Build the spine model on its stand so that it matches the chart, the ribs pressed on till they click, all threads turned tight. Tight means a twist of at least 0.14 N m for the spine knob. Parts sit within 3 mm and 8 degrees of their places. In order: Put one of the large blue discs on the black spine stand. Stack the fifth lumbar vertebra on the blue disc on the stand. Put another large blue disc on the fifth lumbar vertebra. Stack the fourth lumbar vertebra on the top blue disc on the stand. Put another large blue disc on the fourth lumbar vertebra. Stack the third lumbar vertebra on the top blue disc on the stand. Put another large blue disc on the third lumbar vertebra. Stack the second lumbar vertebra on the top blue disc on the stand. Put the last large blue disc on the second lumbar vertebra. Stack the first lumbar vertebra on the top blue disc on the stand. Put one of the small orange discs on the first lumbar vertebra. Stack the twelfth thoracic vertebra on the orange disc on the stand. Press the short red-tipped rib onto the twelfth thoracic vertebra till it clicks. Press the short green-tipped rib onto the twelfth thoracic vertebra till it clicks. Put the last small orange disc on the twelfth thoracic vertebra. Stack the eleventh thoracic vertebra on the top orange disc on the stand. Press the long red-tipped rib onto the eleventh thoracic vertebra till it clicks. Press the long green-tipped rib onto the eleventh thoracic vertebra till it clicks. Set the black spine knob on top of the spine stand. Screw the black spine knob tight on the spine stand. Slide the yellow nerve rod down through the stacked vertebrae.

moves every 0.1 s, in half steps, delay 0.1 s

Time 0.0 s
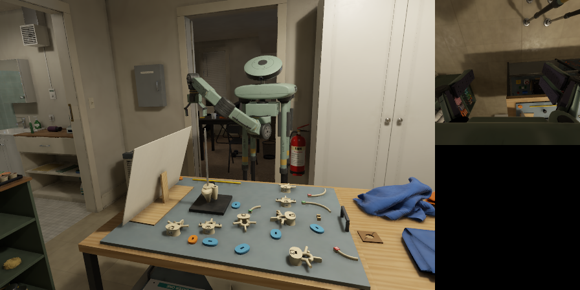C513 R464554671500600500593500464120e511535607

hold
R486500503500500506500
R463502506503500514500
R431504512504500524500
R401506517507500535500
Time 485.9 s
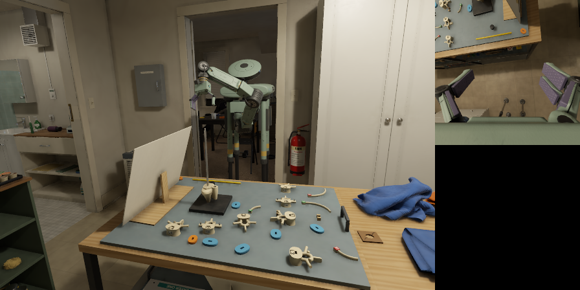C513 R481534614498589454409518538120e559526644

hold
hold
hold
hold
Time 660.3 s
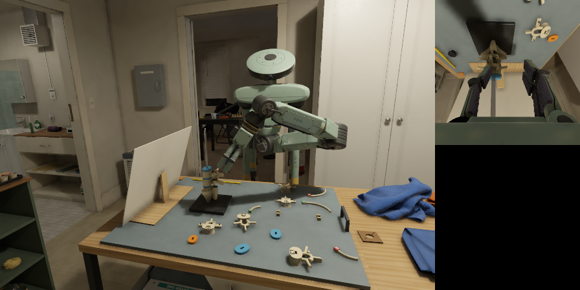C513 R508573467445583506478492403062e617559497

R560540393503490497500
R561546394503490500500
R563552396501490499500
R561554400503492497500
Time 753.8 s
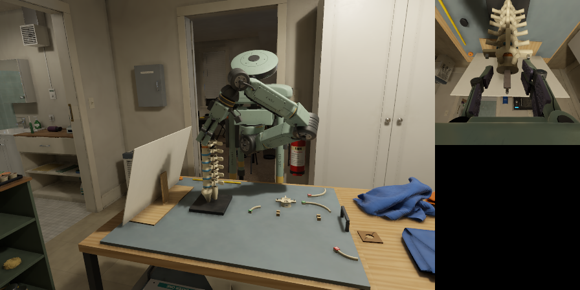C513 R488550484449585515472500404056e590548503

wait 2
R508488497
R520474494
R537462489
R548458486
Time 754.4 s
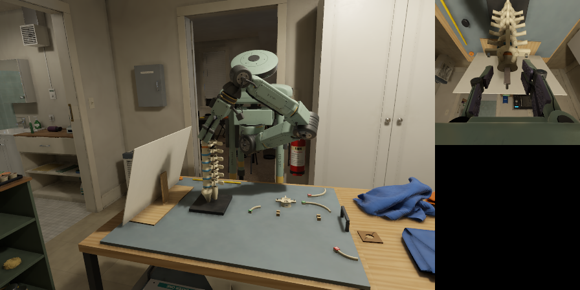C513 R492546483449585515473500404056e591546504

R547466487
R538478490e510500507
R523490494e504504501
R508498497
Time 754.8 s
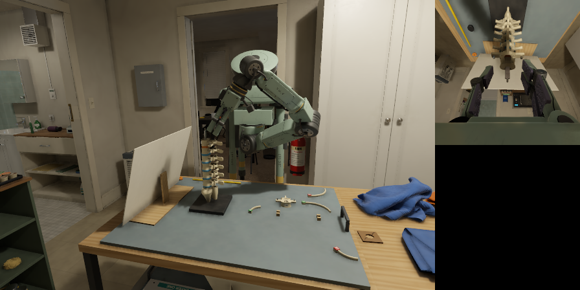C513 R500541481449584515472500404056e593545506

hold
hold
hold
B500504500
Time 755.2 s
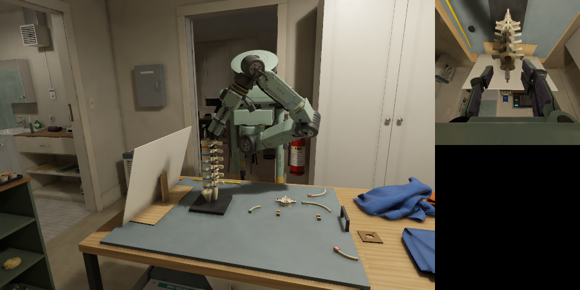C513 R500541481449585515472500404056e593545506

B500511500
B500520500
B500528500
B500533501
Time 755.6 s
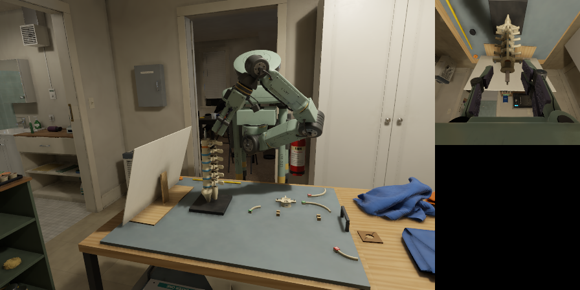C513 R505541479449585515472500404056e597545505

B500538501
B500540500
B501541500
B501538500
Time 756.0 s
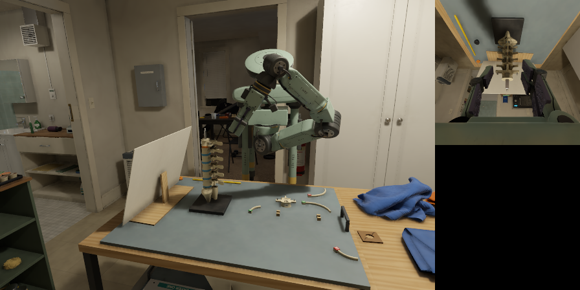C513 R523541474449585515473500404056e615545500

B500534501
B500529500
B500523500
B500515500
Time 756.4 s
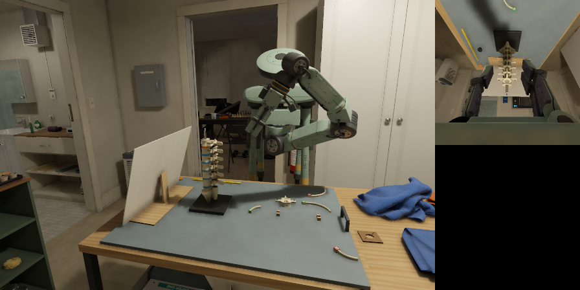C513 R534541471448584515473500404056e626545497

hold
hold
hold
hold
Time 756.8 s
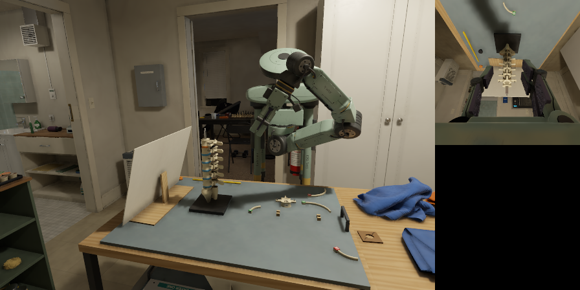C513 R536541470449585515473500404056e629545496

hold
R511516486496506499500
R524534468492514494494
R540556444489522491500
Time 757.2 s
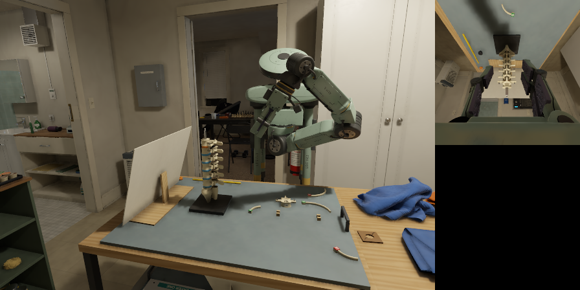C513 R538543468450585514470498405056e629546495

R548570429484530490490e503530489
R555580422482534487500e508512500
R560584418482536487496e507508501
R561584417483536486500e503500503
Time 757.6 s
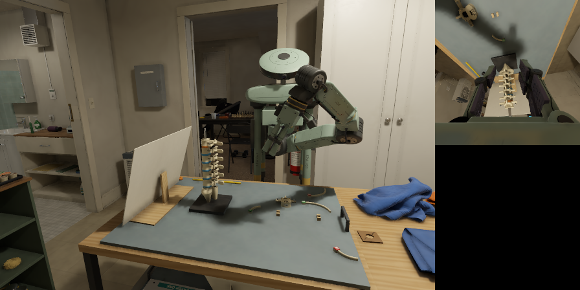C513 R548557454460590515450492414045e630551494

R560586415483538486496e496506496
R560584415483538486500e490506490
R560582418486538486495e486506489
R561584417486538486500e482514482
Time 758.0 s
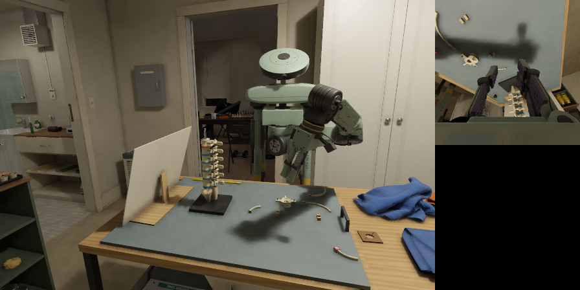C513 R562577434473595515426489434035e629553492

R558582417489538486495e475516480
R557582418490538487500e469510477
R558580417489538486496e465510476
R560582418490538484500
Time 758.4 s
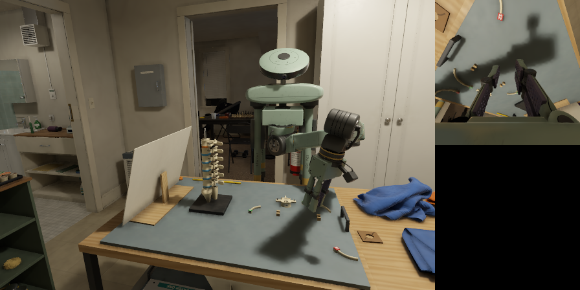C513 R572592420484598514411492454030e624555488

R557580421492536486497
R544564437494530489500
R533544453494522491500
R514522475496512496500
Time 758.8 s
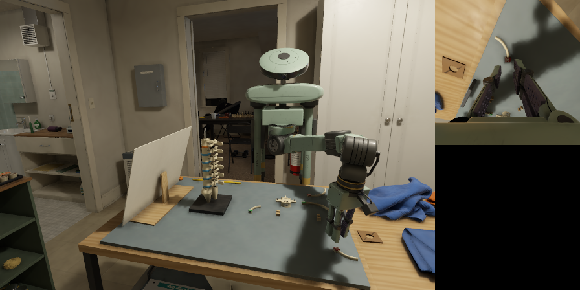C513 R583606405496599513403499477024e615561482

R504506490
R500500497499500499500
hold
hold
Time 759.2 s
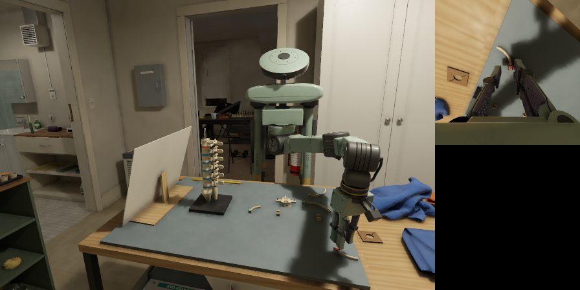C513 R584608403497599512402500480024e612562481

hold
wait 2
R499498499
hold
hold
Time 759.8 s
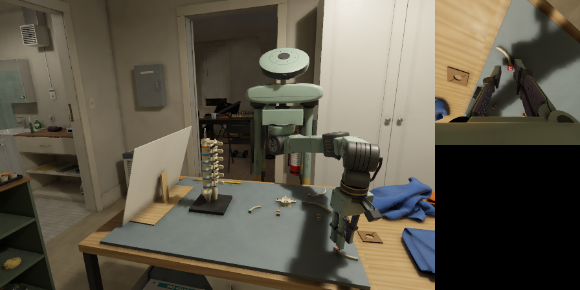C513 R584608403497599512402500480024e612562481

hold
R494518503
R489536506500498500500
R490544507500496500500
R494536503
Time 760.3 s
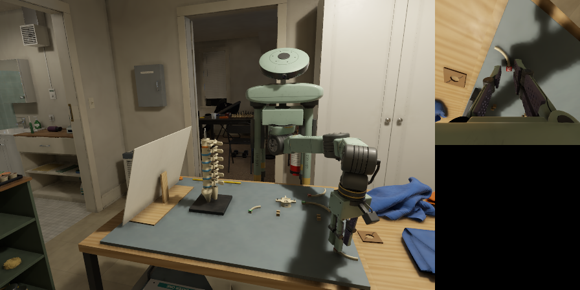C513 R582613404498599512402500479024e614564481

R499522501
hold
hold
hold
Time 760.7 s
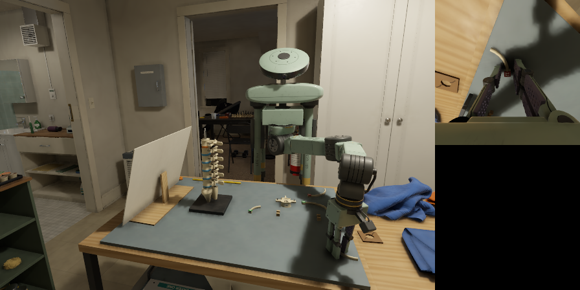C513 R582616404497599512402500478024e615566481

R500500500500500500476
hold
hold
hold
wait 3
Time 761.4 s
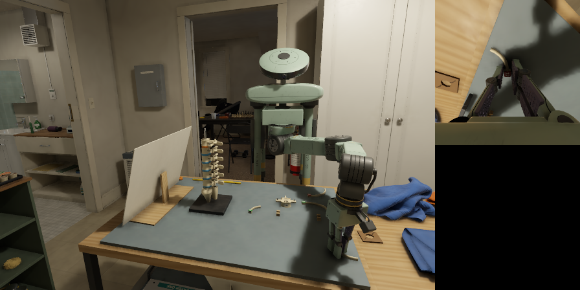C513 R582616404497599512402500478013e615566481

hold
hold
hold
hold
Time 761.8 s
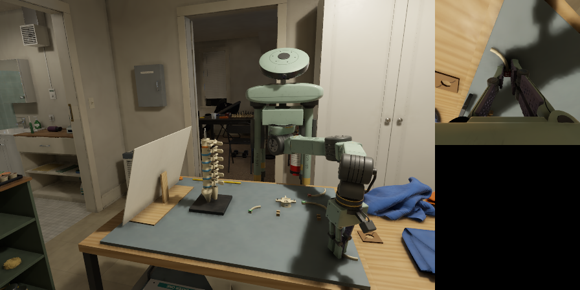C513 R582616404497599512402500478012e615566481

hold
R497478508499510501500
R494452520497522503500
R491430537494540506500
R490422549493554507500
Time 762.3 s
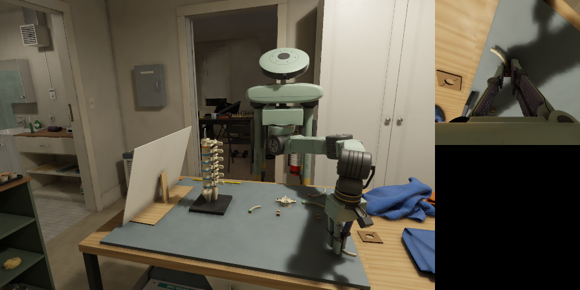C513 R581612406497599511401499485012e616563482

R487422555491562506500
R486428557491564506500
R484432558491564506500
R487434558493564504500
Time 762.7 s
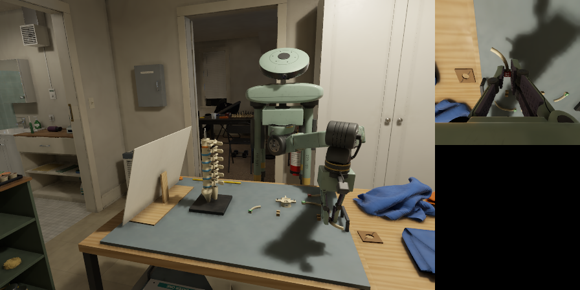C513 R579596416497600505404496526012e626556489

R487436558492566503500
R486438559492566503500
R484438558492566503500
R484438558492566500500
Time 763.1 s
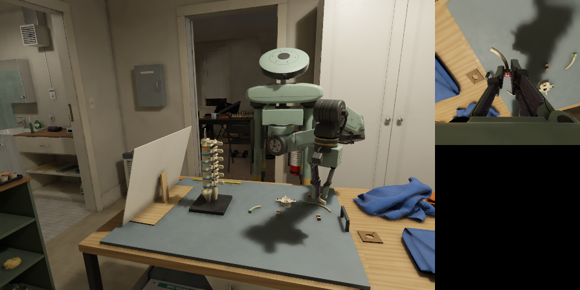C513 R576582430496600499429498571012e634550496

R486440557490566499500
R486440557490566499500
R487442558490566499500e513466530
R486446554492560497500e510464530
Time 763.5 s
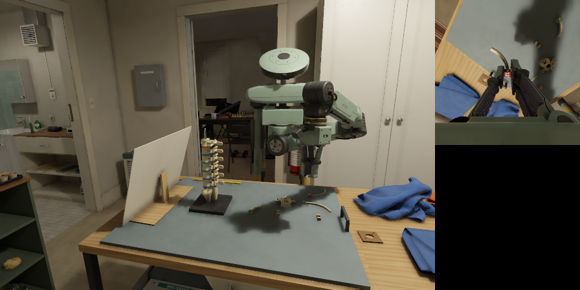C513 R573569442495600493470505595012e637545502

R489454545493550496500
R491468531494536497500
R496484516499520499500
hold
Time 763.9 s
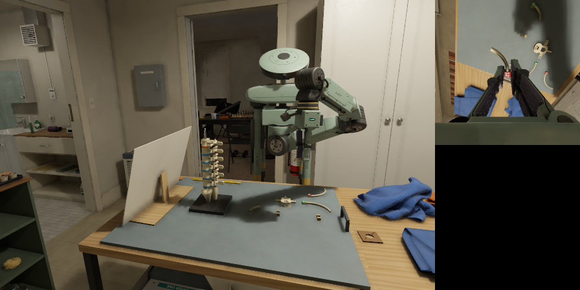C513 R571561450494599489501511599012e638542504

hold
hold
B499498500
B496494500
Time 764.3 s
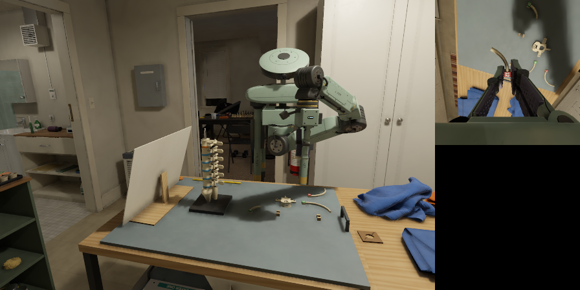C513 R571560450494599490503510599012e638542504

B491488500
B486481500
B482475500
B478469500
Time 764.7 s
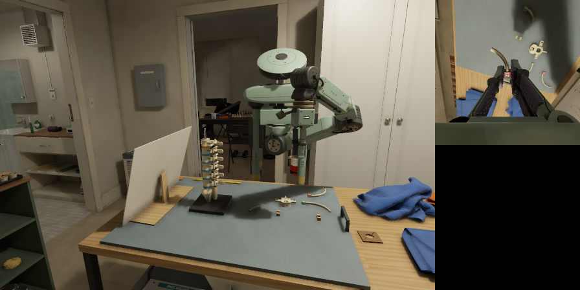C513 R568561454494599490502510599012e634542508

B475465500
B472461501
B470459501
B469457501
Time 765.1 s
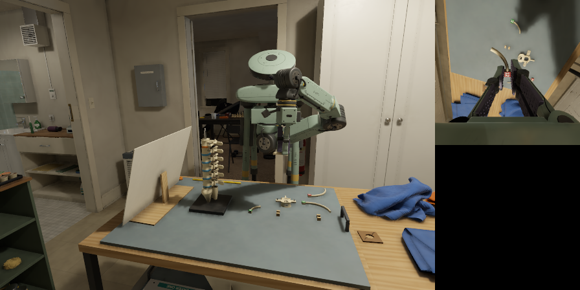C513 R555561470494599490502510599012e621542526

B468457500
B469457500
B470459500
B472462500
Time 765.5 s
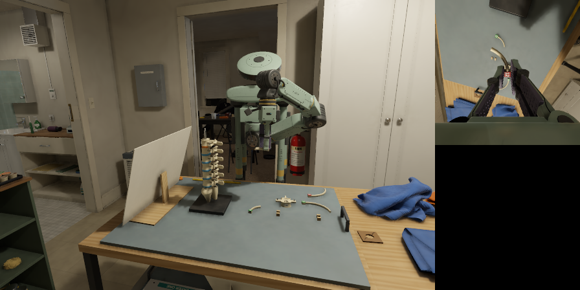C513 R544561485494599490502510599012e611542540

B474465500
B478469501
B482475501
B486480500
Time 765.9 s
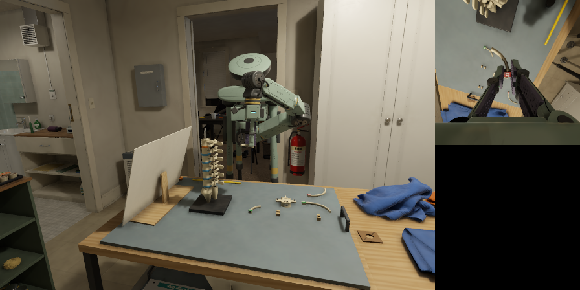C513 R532560500494599490502510599012e599542554

B490487500
B495493500
hold
hold
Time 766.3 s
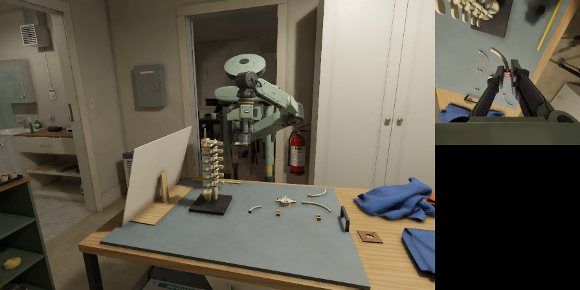C513 R528560506494599490502510599012e595542560

hold
hold
R493494496499512499500
R484490490496526499500
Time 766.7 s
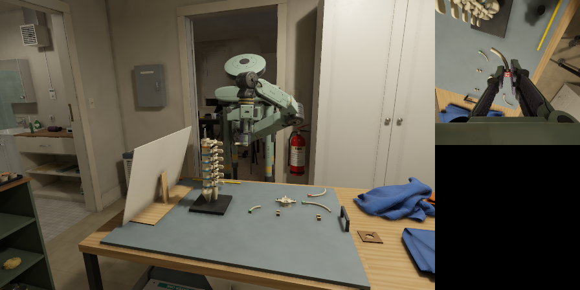C513 R528560506494599490503510599012e594542560

R475482483493542496500
R466478477489554494500
R462474476487562493500
R462474476486562491500
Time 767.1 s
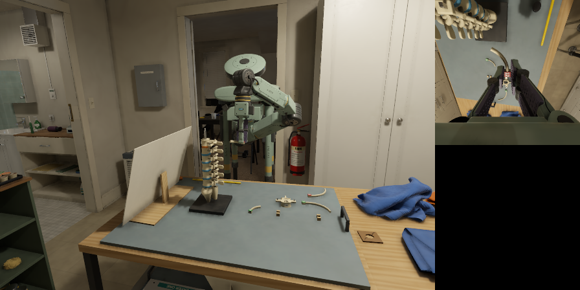C513 R522557502494599487535515593012e588542555

R462474476487562490500
R461474474487564490500
R461476474487564490500
R461476474486564489500
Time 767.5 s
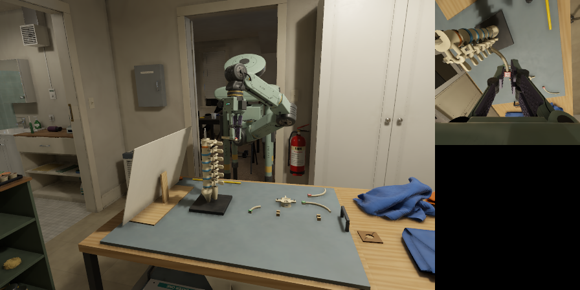C513 R514551497493598481573518566012e580540550

R461476474487562487500
R461476474486564486500
R461476474486562486500
R463476474486562486500
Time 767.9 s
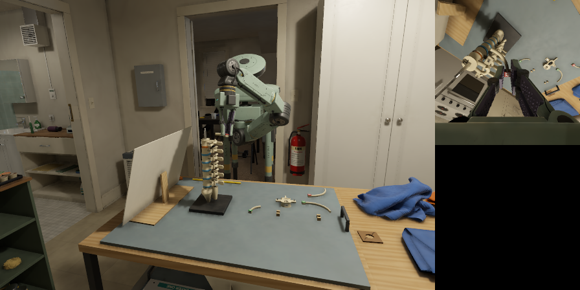C513 R506546492492597476595514526012e572538547

R463476474487562484500
R465480476487558484500
R470486481487546487500
R477490486490536490500
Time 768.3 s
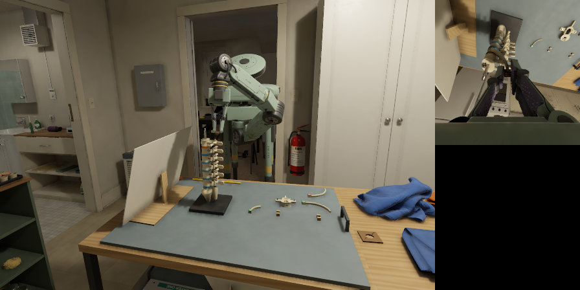C513 R500542487491595472599505489012e566537545

R490496493494518494500
hold
R500500500
hold
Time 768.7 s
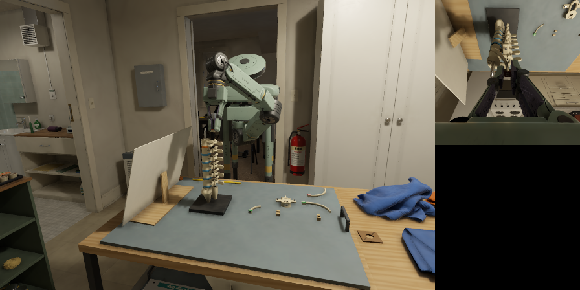C513 R497541485491594468596500472012e563536545

R500500503
R500506511507500499500
R503512523513500496500
R503520528520500494500
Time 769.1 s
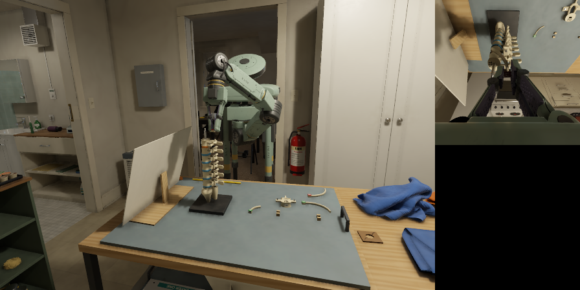C513 R497541487492595471596500472012e563536545

R504526530523500494500e493500499
R504528521523500494500e493494501
R503522511518500496500e492490503
R500512506511500497500e493492501
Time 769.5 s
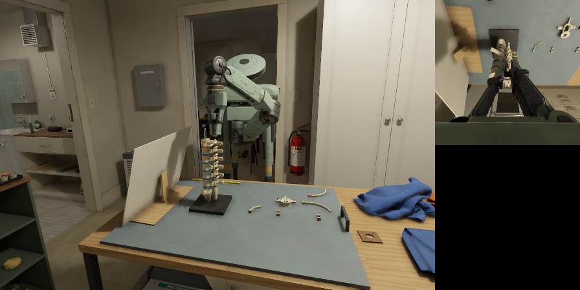C513 R498547492496599487596500472012e561535545

hold
R500500500
hold
hold
hold
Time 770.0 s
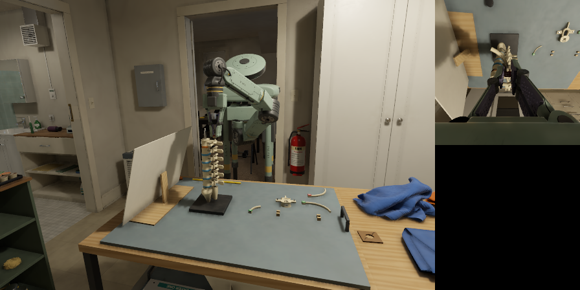C513 R498548492497599489596500472012e561535545

hold
R503500500
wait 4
R500504500
R500506500
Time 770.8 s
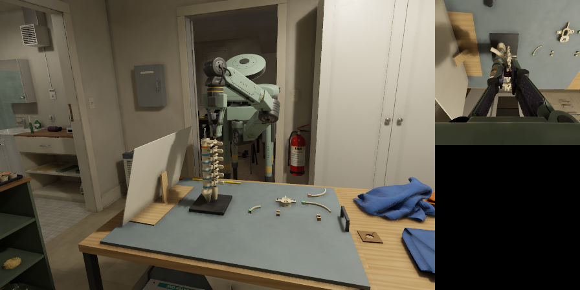C513 R498548492496599489596500472012e561535545

R500508500
R500508500
R500508500
R500506500
